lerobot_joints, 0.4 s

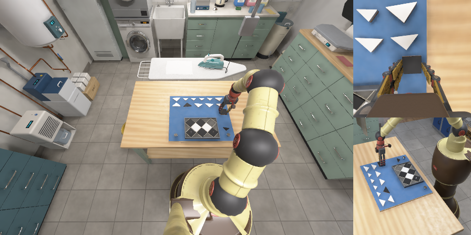R joints 20 37 30 74 0 39 -19, 648 -225 918, 0 0 -100, -2 -100 0, 58. Torso joints 333. Base. Camera 48 188 1809, 51 0 -86, 0 -100 0
{"j1.pos": 20.1, "j2.pos": 37.1, "j3.pos": 29.8, "j4.pos": 73.5, "j5.pos": 0.1, "j6.pos": 39.3, "j7.pos": -18.9, "grip.pos": 44, "t1.pos": 332.9, "forward.pos": 0.0, "left.pos": 0.0, "turn_left.pos": 0.0}

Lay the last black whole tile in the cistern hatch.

{"j1.pos": 20.1, "j2.pos": 35.1, "j3.pos": 29.4, "j4.pos": 74.6, "j5.pos": 0.1, "j6.pos": 40.8, "j7.pos": -18.9, "grip.pos": 40, "t1.pos": 332.9, "forward.pos": 0.0, "left.pos": 0.0, "turn_left.pos": 0.0}
